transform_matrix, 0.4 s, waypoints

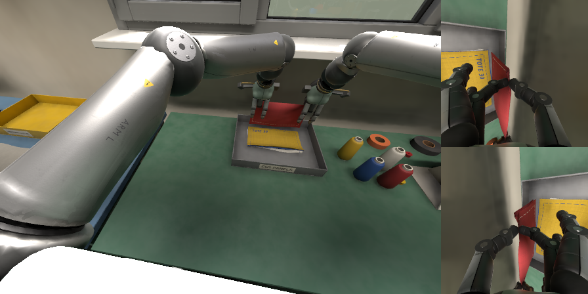R 781 -252 979, 56 -1 -83, -83 0 -56, 0, tips 0 -2 144, 23 78 145, 0 15 144, -23 78 145. L 784 -54 978, 56 0 -83, 83 1 56, 0, tips 0 -1 143, 23 -77 145, 0 -17 145, -23 -77 145. Base. Camera 135 11 1373, 65 11 -75, 16 -99 0
right matrix: 0.000 -0.827 0.563 0.781 -1.000 -0.004 -0.006 -0.252 0.007 -0.563 -0.827 0.979; gripper: 0.000; thumb: 0.000 -0.002 0.144; index: 0.023 0.078 0.145; middle: 0.000 0.015 0.144; ring: -0.023 0.078 0.145
left matrix: -0.011 0.826 0.564 0.784 1.000 0.012 0.002 -0.054 -0.005 0.564 -0.826 0.978; gripper: 0.000; thumb: 0.000 -0.001 0.143; index: 0.023 -0.077 0.145; middle: 0.000 -0.017 0.145; ring: -0.023 -0.077 0.145
base: 0.000 0.000 0.000

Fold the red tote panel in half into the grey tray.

right matrix: 0.000 -0.822 0.569 0.783 -1.000 -0.003 -0.004 -0.251 0.004 -0.569 -0.822 0.978; thumb: 0.000 0.017 0.132; middle: 0.000 -0.013 0.130
left matrix: -0.012 0.820 0.572 0.786 1.000 0.014 0.002 -0.053 -0.006 0.572 -0.820 0.978; thumb: 0.000 -0.020 0.131; middle: 0.000 0.013 0.130; ring: -0.023 -0.078 0.145
